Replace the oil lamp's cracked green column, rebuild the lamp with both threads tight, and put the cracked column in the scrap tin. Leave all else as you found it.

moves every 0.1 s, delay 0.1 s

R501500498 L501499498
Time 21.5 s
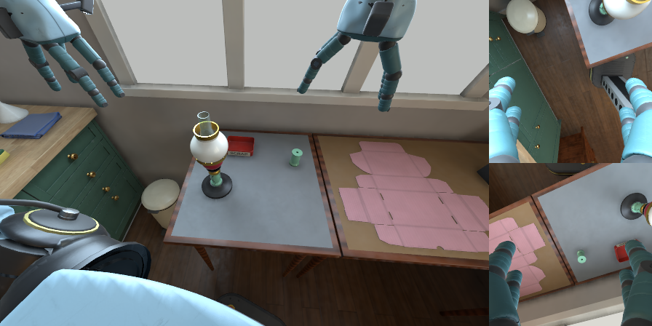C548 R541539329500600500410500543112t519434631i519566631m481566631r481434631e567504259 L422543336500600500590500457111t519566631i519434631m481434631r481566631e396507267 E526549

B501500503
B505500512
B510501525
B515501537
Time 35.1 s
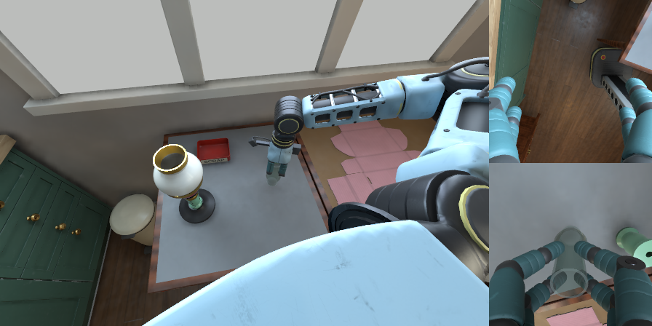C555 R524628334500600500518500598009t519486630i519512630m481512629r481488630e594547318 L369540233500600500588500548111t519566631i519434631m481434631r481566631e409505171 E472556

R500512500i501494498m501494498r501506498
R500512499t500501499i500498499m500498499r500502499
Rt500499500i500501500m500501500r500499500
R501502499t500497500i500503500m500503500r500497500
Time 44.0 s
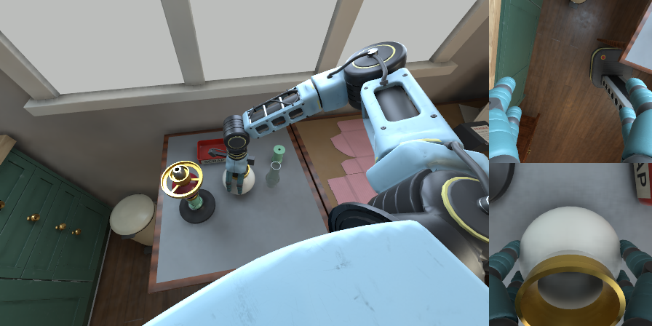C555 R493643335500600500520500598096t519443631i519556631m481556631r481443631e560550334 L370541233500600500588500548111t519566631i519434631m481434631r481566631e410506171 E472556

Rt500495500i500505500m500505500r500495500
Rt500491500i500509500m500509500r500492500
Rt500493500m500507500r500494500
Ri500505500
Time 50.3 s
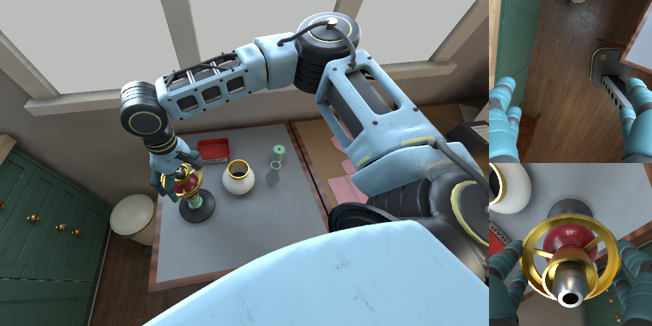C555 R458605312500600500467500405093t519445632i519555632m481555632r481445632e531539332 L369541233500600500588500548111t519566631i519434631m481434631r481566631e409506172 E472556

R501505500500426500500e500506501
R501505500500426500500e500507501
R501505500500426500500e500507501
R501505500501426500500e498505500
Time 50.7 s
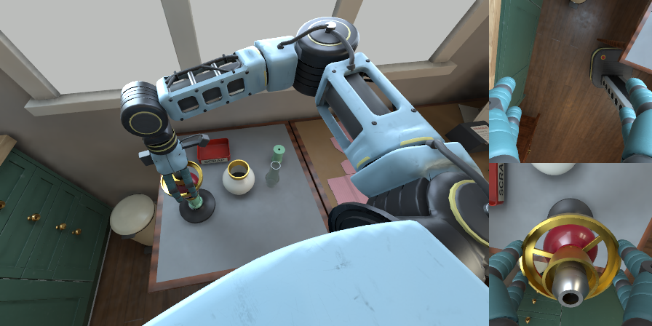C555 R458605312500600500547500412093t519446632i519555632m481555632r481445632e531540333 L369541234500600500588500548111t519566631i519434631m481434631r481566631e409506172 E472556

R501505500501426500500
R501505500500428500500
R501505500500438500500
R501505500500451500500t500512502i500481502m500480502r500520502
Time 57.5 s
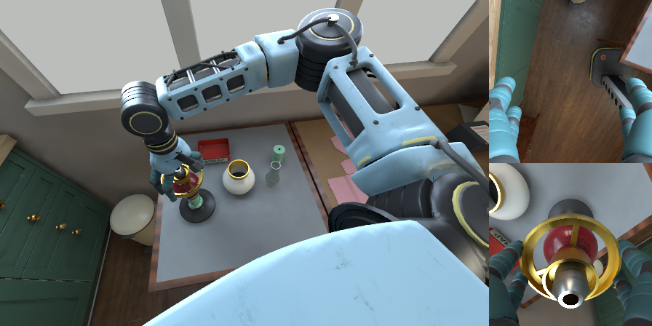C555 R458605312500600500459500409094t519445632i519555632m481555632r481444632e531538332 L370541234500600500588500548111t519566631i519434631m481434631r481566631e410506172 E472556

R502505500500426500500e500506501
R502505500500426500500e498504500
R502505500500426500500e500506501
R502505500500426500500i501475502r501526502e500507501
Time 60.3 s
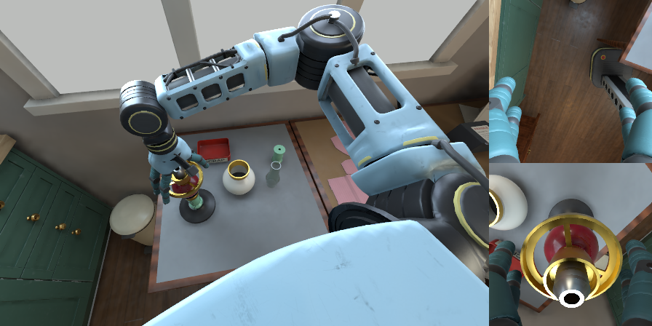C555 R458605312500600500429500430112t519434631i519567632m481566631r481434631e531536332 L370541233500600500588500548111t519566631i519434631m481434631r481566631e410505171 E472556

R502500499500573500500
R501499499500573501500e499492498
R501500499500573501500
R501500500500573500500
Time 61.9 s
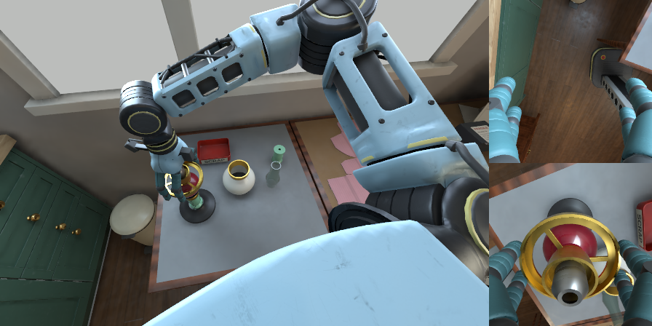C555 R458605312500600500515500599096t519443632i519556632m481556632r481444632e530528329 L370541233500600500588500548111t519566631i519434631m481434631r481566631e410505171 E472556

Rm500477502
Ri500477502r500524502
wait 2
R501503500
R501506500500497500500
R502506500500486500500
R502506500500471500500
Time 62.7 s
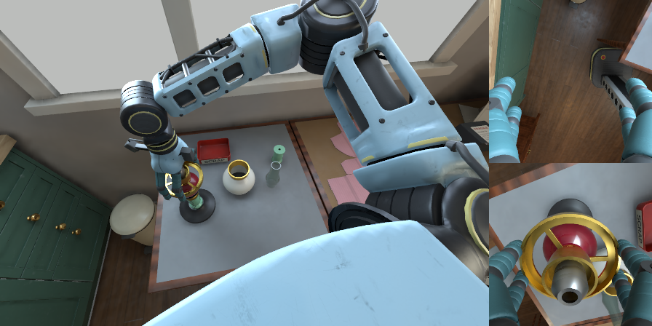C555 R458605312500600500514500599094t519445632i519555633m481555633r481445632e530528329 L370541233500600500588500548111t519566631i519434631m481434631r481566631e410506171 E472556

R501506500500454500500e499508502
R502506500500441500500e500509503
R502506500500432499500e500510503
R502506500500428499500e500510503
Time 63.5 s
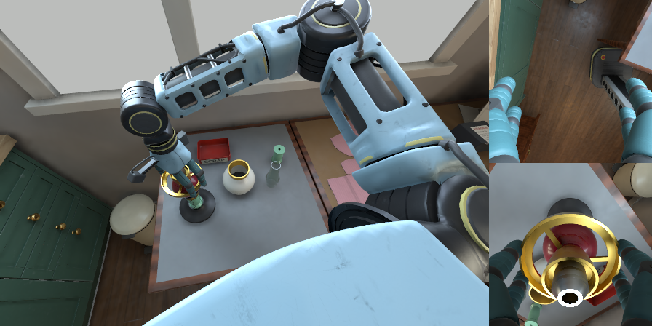C555 R458605312500600500412499547094t519445632i519555633m481555633r481445632e530532331 L370541234500600500588500548111t519566631i519434631m481434631r481566631e410506172 E472556

R502506499500427499500
R502506499500427499500e500509502
R503505500500427499500e501508502
R503505500500426500500e499507501
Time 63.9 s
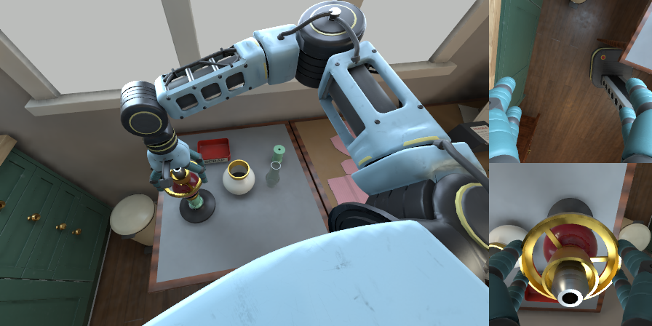C555 R458605312500600500405500467094t519445632i519555633m481555633r481445633e531536332 L370541234500600500588500548111t519566631i519434631m481434631r481566631e410506172 E472556

R503505500500426500500e499507501
R503506500500426499500
R503506500500426499500
R503505500500426499500e499508501
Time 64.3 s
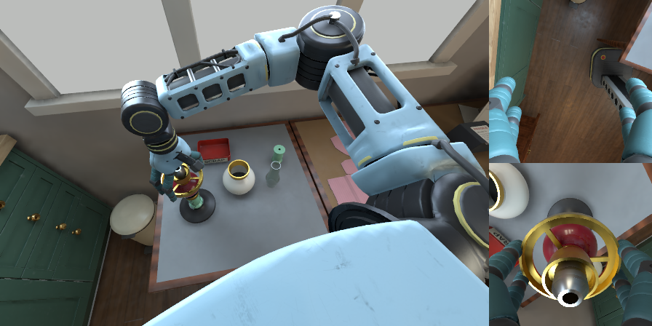C555 R458605312499600500460500409094t519445632i519555633m481555633r481445633e531537332 L370541234500600500588500548111t519566631i519434631m481434631r481566631e410506172 E472556

R503505500500427500500e500507501
R503505501500427500500e500506501
R503505501501427500500e500506501
R502505501501426500500e499507501
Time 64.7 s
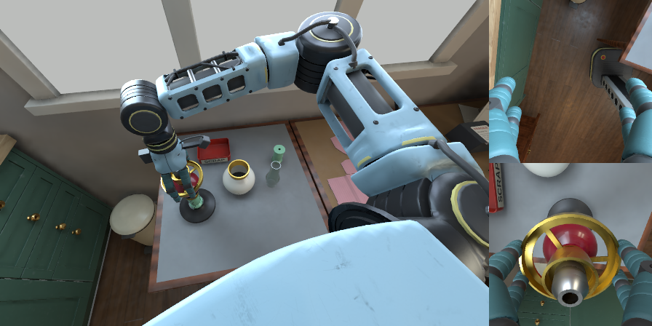C555 R458605312500600500539500408094t519445632i519555633m481555633r481445633e531539333 L370541234500600500588500548111t519566631i519434631m481434631r481566631e410505172 E472556

R502505501500426500500e500507501
R502505501500428500500e500507501
R502506501500438500500e501506501
R502505501500451500500t499511502i501482502m501483502r501518502e501505501
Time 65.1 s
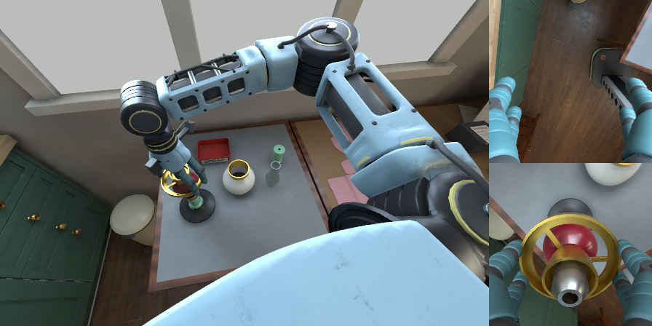C555 R458605312500600500594500466094t519445632i519555633m481555633r481445633e531541333 L370541234500600500588500548111t519566631i519434631m481434631r481566631e410506172 E472556

R502504501500468500500t500504501i500494501m500494501r500506501e499502500
R502502501t500499500i500501500m500501500r500499500e500501500
R502500501t500497500i500503500m500503500r500497500
R502498500500499500500t500495501i500505501m500505501r500495501
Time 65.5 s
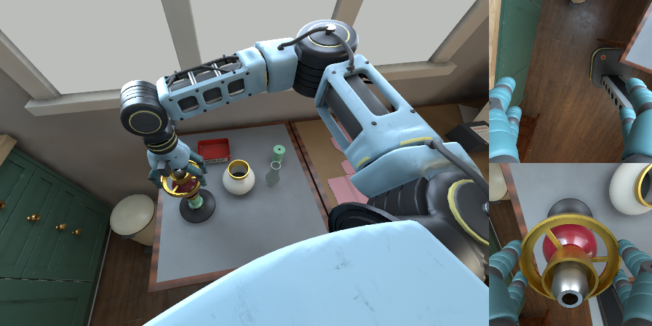C555 R458605312500600500600500507096t519444632i519556632m481555632r481444632e531541333 L370541234500600500588500548111t519566631i519434631m481434631r481566631e410506172 E472556

R502497500500512500500t500491500i500508500m500507500r500493500
R502498499501527501500t499493499i500507499m500508499r500492499
R501499499501546501500m500505499r500495499
R501500499500559500500m500503499r500498499e498496499
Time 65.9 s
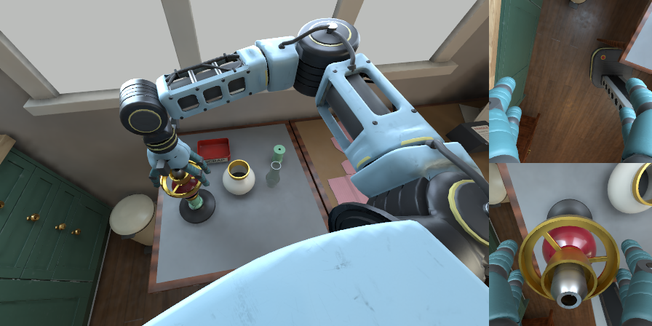C555 R458604312500600500600500498112t519435632i519563633m481563632r481436632e532541332 L370540233500600500588500548111t519566631i519434631m481434631r481566631e410505171 E472556

R501500499500568500500
R501500500500571500500i500501499
R502500499500573500500e499494499
R502500499500573500500
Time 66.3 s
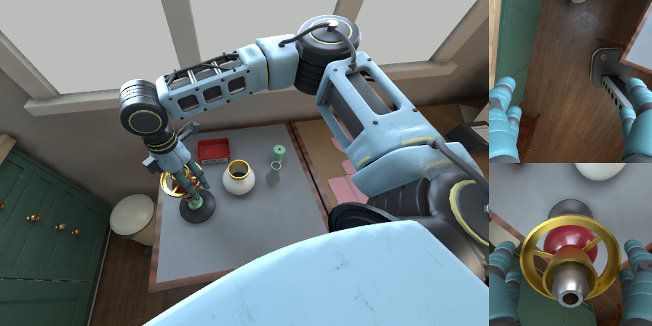C555 R458605312500600500575500434112t518434631i519565632m481566632r481434631e531540332 L370541233500600500588500548111t519566631i519434631m481434631r481566631e410505171 E472556

R502499499500573500500
R501499500500573500500e500494499
R501500500500573500500
R501500500500573500500e499492498
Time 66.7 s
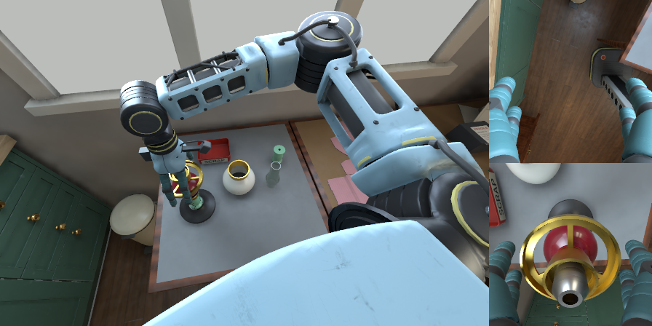C555 R458605312500600500503500400112t518434631i519566631m481566631r481434631e531538332 L370541233500600500588500548111t519566631i519434631m481434631r481566631e410506171 E472556

R501500500500573500500
R501499500500573501500
R502500500500573500500e499493498
R502499499500573500500
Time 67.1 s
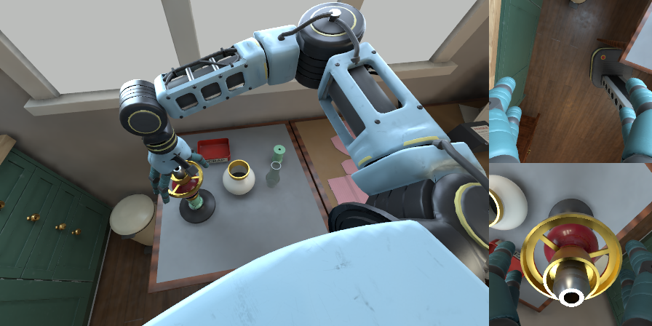C555 R458605312500600500429500430112t518434631i519566631m481566631r481434631e531536331 L370541233500600500588500548111t519566631i519434631m481434631r481566631e410506171 E472556

R502499499500573500500
R501500499500573500500e497491497
R501500500500573500500
R501499500500573500500
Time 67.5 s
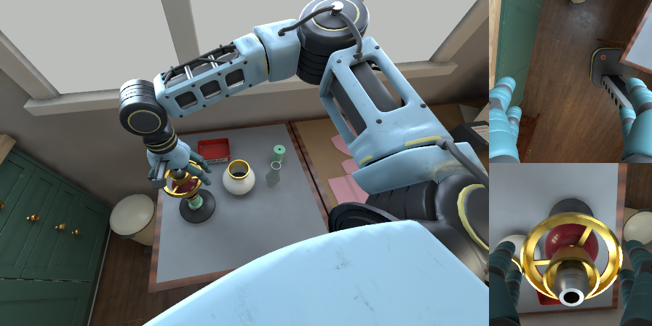C555 R458605312500600500400500504112t518434631i519566631m481566631r481434631e531533331 L370541233500600500588500548111t519566631i519434631m481434631r481566631e410505171 E472556

R502500500500573501500e499490497
R502499500501573501500
R502499499500573500500
R502499499500573500500e497490496
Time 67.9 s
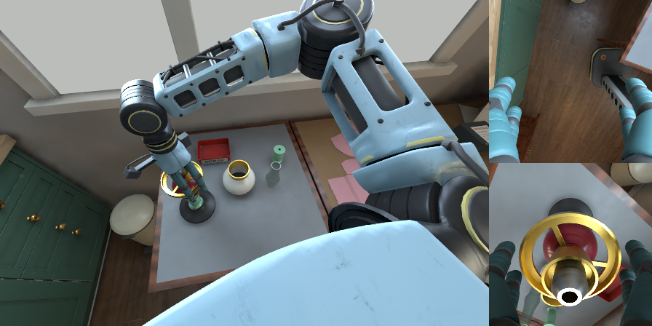C555 R458605312500600500435500576112t518434631i519566631m481566631r481434631e530530330 L370541233500600500588500548111t519566631i519434631m481434631r481566631e410506171 E472556

R501499500500573500500
R501500500500572500500t500505500i500495500m500495500r500505500
R501500500500562500500e497489495
R502500499500549500500t500510500i500490500m500490500r500510500
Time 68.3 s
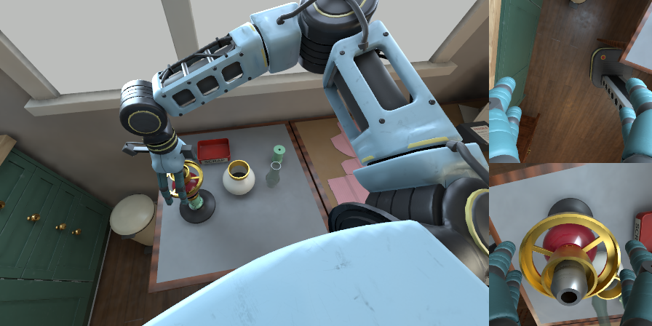C555 R458605312500600500511500599112t518435631i519565631m481565632r481435631e530527329 L370541233500600500588500548111t519566631i519434631m481434631r481566631e410506171 E472556

R502499499501531500500t500511500i500489500m500490499r500511500
R502499499t500502501i500497501m500498501r500502501
Rt500505502i500491503m500492503r500509503
R502499500500501501500t500512503i500480504m500482504r500520504
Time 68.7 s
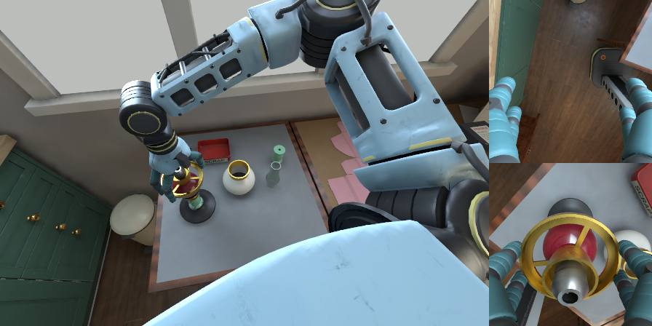C555 R458605312500600500552500585098t518443631i519557631m481557631r481443631e529525327 L370541233500600500588500548111t519566631i519434631m481434631r481566631e410506171 E472556

Rt500518502i500473502m500474502r500527502
hold
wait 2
R502503500
R502506500500497500500
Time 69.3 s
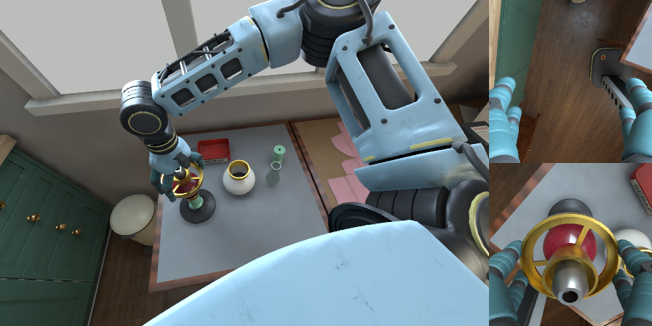C555 R458605312500600500553500585095t519445632i519555632m481555633r481444632e529524327 L370541233500600500588500548111t519566631i519434631m481434631r481566631e410506171 E472556

R502506500500486500500
R502506500500472500500
R502506501499454500500
R502506501499440499500e500512504
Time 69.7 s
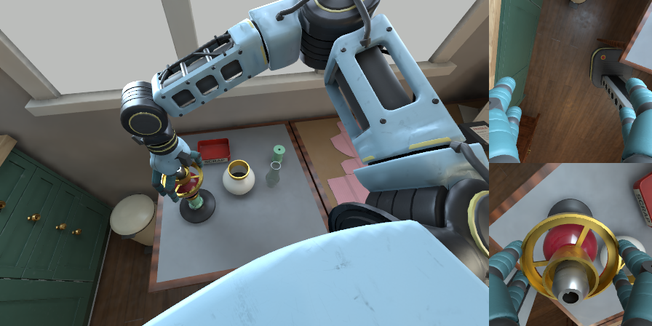C555 R458605312500600501542500591095t519445632i519555632m481555633r481445632e529525328 L370541233500600500588500548111t519566631i519434631m481434631r481566631e410506172 E472556

R502506500500432499500e500512504
R502505500500428500500e500512504
R502505500500427500500e500513504
R502505500500427500500e501513504
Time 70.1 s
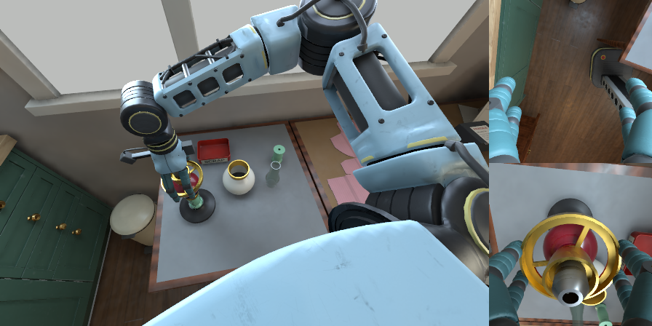C555 R458605312500600500464500593095t519445632i519555632m481555633r481444632e530528330 L370541234500600500588500548111t519566631i519434631m481434631r481566631e410506172 E472556

R502505500500427500500e499512503
R502505500500427499500e499512503
R502505500500426499500e500511503
R502505500500426499500e500511503
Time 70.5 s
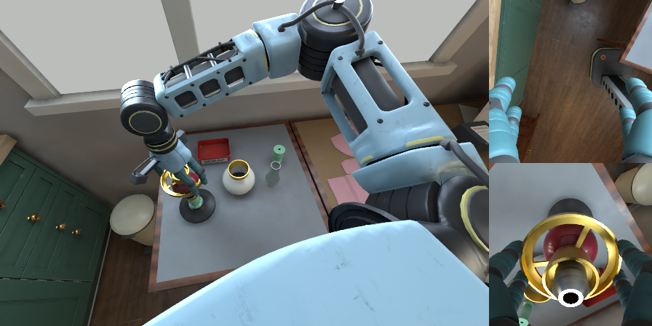C555 R458605312500600500408500538095t519445632i519556632m481555633r481445632e530531331 L370541234500600500588500548111t519566631i519434631m481434631r481566631e410506172 E472556

R502505500500426500500e500511503
R502505500500427500500e499509502
R502505500500427500500
R502505500500427499500
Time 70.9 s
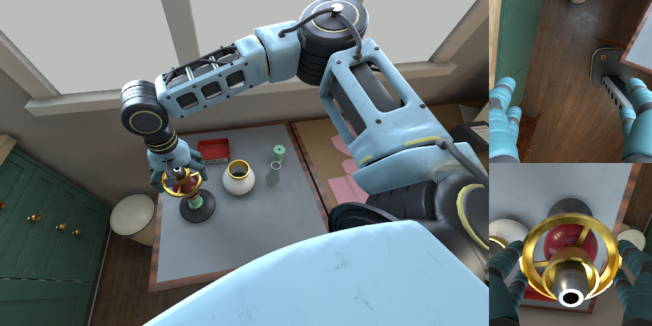C555 R458605312499600500409499459095t519445632i519556632m481555633r481445632e531534331 L370541234500600500588500548111t519566631i519434631m481434631r481566631e410506172 E472556

R502505500500426499500e500510502
R502505500500426500500e498508501
R502505500500426500500e499507501
R503505500500427500500e499507501
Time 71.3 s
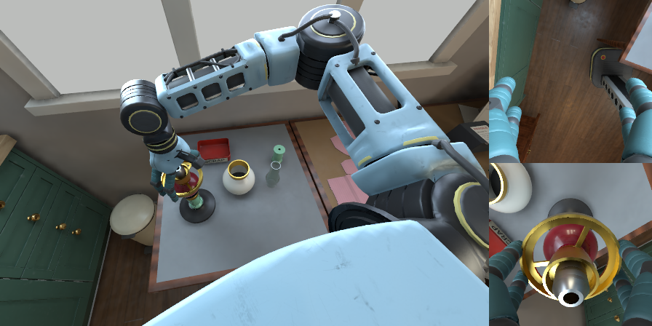C555 R458605312500600500468500405095t519445632i519556632m481555632r481445632e531537332 L370541234500600500588500548111t519566631i519434631m481434631r481566631e410506172 E472556

R503505500500427500500e499507501
R503505500500427500500
R503505500501426500500
R503505500501426500500
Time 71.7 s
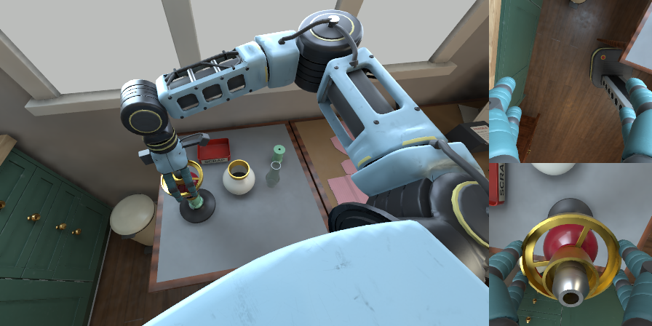C555 R458605312500600500547500412095t519445632i519556632m481555632r481445632e531538332 L370541234500600500588500548111t519566631i519434631m481434631r481566631e410506172 E472556

R502505500500426500500e500507501
R502505500500428500500e498504500
R502505501500438500500
R502505500500451500500t500511502i500480502m500482502r500518502
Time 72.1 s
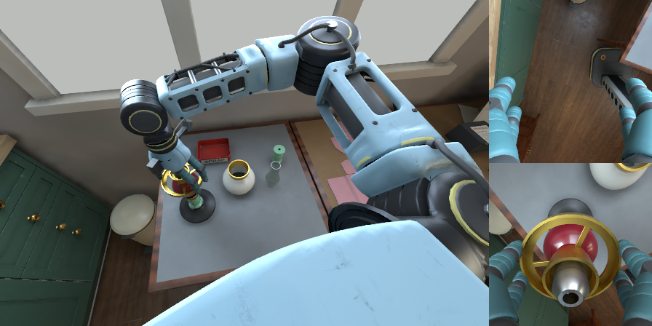C555 R458605312500600500596500473095t519445632i519556632m481555632r481445632e531540333 L370541234500600500588500548111t519566631i519434631m481434631r481566631e410506172 E472556

R502503500500468500500t500504501i500493501m500494501r500506501
R502502500t500499500i500501500m500501500r500499500
R502500501500492500500t500497500i500503500m500503500r500497500
R502497500t500495501i500505501m500505501r500496501
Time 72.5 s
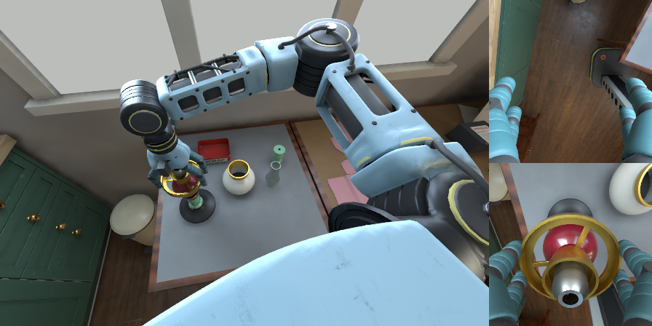C555 R458605312500600500600500507098t519443632i519557632m481557632r481443632e531541333 L370541234500600500588500548111t519566631i519434631m481434631r481566631e410505172 E472556

R502491500t500491500i500508500m500507500r500493500
R502484499t500499500i500496500m500497499r500497500
R501480499t500509499i500491499m500492499r500497499
R501480499t500510499i500491499r500498499
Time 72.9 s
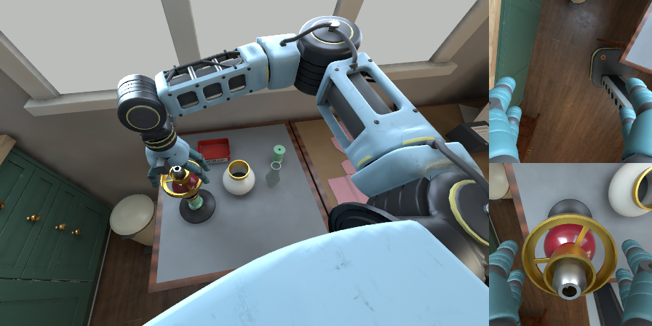C555 R458602312500600500600500509107t519438632i519560632m481560632r481437632e532540332 L370541233500600500588500548111t519566631i519434631m481434631r481566631e410506171 E472556

R501486499t500509499i500491499m500491499
Rt500510499i500490499m500491499
Rt500511500i500489500m500490500
R502499500t500512500i500489500m500490500
